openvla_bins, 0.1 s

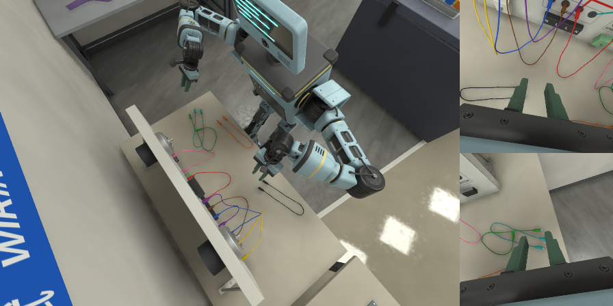R -234 -344 1088, -36 54 76, -53 -79 31, 30. L 123 94 909, -31 60 73, -66 -69 29, 30. Base. Camera 1133, -1 -37 -93

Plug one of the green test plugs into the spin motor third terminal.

128 128 128 128 128 128 69 128 128 128 128 128 128 70 132 117 128
